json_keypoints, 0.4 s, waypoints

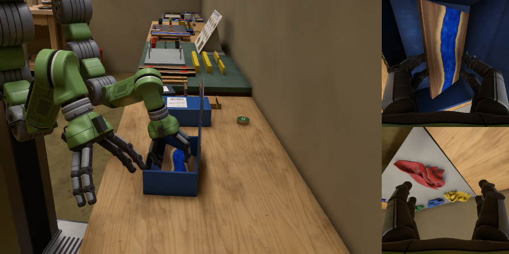R 442 -466 194, 48 -22 -85, 42 91 0, 126, tips 18 -74 147, 18 74 147, -18 74 147, -18 -74 147. L 514 -118 58, 30 3 -95, 95 9 31, 64, tips 18 39 146, 18 -41 146, -18 -41 147, -18 39 146. Base. Camera 661 -1048 603, -10 90 -42, 99 12 4
{"right": {"points": [384.1, -438.9, 295.7, 410.6, -531.9, 193.8, 472.7, -399.6, 194.0], "thumb": [18.4, -73.8, 146.7], "index": [18.4, 73.9, 146.8], "middle": [-18.4, 74.2, 146.8], "ring": [-18.4, -74.2, 146.9]}, "left": {"points": [477.6, -121.8, 171.8, 553.9, -114.6, 70.4, 474.4, -122.2, 44.7], "thumb": [18.3, 38.9, 146.3], "index": [18.4, -41.0, 146.0], "middle": [-18.4, -41.0, 146.5], "ring": [-18.4, 38.7, 146.4]}, "base": [0.0, 0.0, 0.000]}

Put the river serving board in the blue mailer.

{"right": {"points": [384.0, -438.8, 295.7, 410.6, -531.9, 194.0, 472.6, -399.6, 194.0], "thumb": [18.5, -73.7, 146.8], "index": [18.4, 73.4, 146.7], "middle": [-18.4, 73.4, 146.8], "ring": [-18.4, -73.5, 147.0]}, "left": {"points": [496.6, -119.6, 143.6, 562.9, -113.3, 32.8, 468.5, -122.4, 17.4], "thumb": [18.3, 46.3, 146.3], "index": [18.4, -46.0, 146.6], "middle": [-18.4, -45.5, 146.5], "ring": [-18.4, 46.3, 146.3]}, "base": [0.0, -0.1, 0.000]}
